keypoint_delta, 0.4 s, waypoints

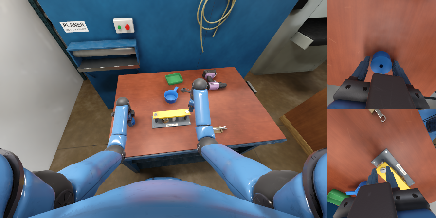R 194 682 479, 0 100 2, -41 2 -91, 26. L -252 815 458, 0 100 0, 11 0 -99, 66. Base. Head 0 55. Camera 845, 0 82 57, 100 0 0

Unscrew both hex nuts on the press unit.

R500500500 L502409500499500501501499501 B500500500
